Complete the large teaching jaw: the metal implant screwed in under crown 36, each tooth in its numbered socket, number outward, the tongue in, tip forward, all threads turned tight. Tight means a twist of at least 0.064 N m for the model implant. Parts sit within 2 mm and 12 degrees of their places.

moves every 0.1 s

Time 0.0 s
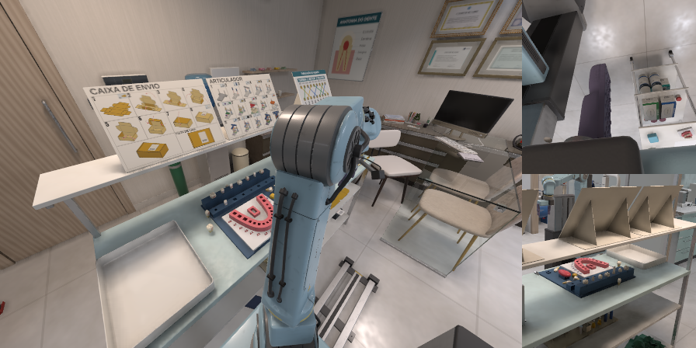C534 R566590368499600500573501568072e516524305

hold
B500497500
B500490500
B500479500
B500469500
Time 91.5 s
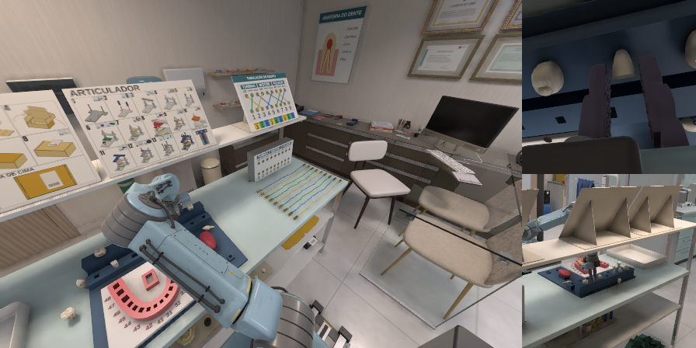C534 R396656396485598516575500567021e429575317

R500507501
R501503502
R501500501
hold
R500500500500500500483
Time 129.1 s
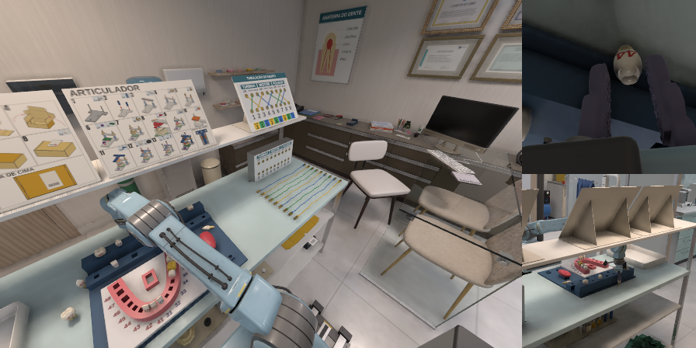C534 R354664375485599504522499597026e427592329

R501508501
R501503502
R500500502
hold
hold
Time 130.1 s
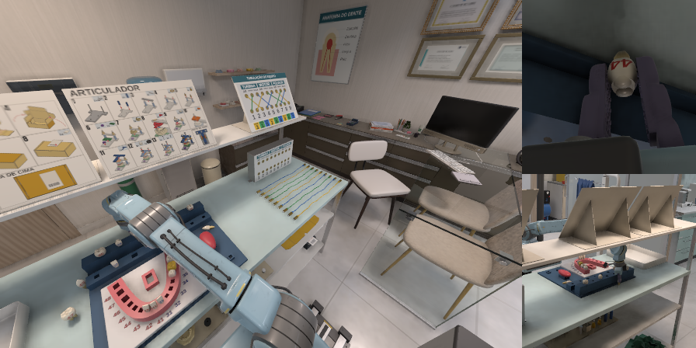C534 R354666376486599504523500597019e426594330

hold
R500493500501500502500
R500485500504500504500
R501477498509499508500
R502473497513498511500e510452475
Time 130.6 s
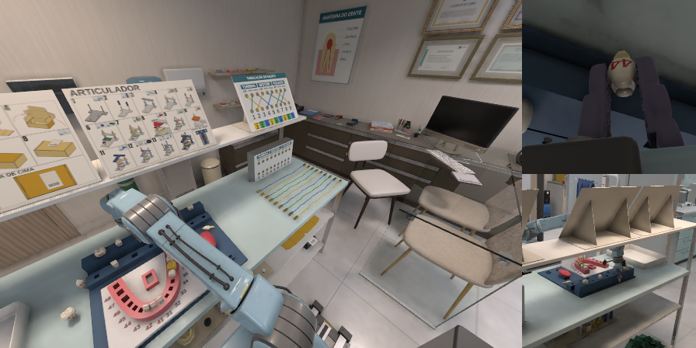C534 R355659375477597512522493597019e428585327

R509470488513494510500
R516471476512488505500
R523475466508483499500
R526481460504479494500
R527486459501477491500
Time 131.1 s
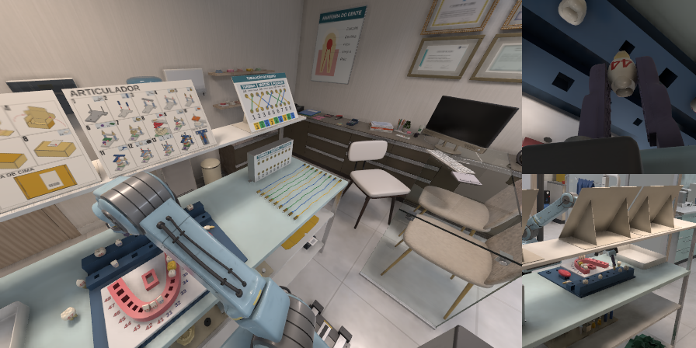C534 R365646359470593519493478597019e439559313

R527489459500477490500
R528489458499477490500
R528489458498476490500
R528488458498476491500
R528488457497476491500
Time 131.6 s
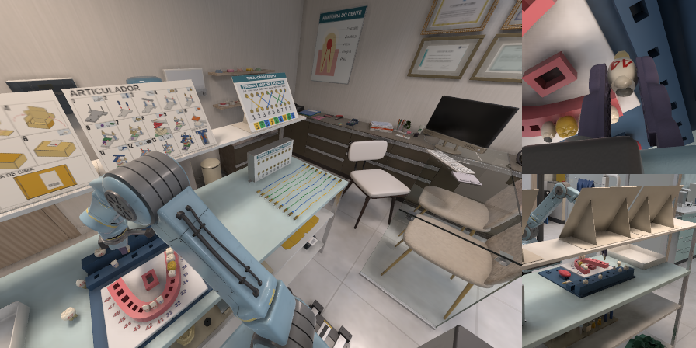C534 R381639336480598506449484584019e452545307

R528488457497476492500
R528488458496475493500
R528489457495475494500
R528492457495475494500
R526503460495477495500e511493493
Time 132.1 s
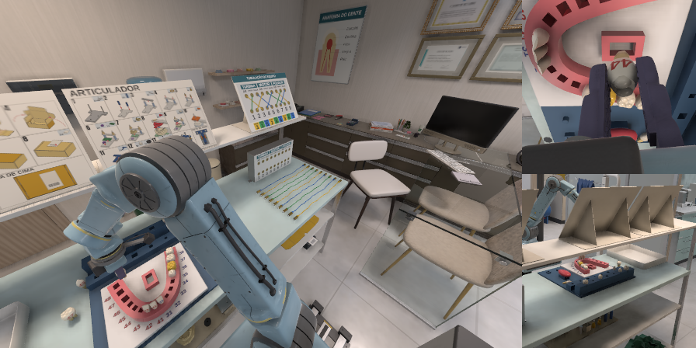C534 R396634313491599493415496552019e464535303

R523519464495480496500
R516530474496485497500
R509535486497492498500
R504532494498497500500
R501524498
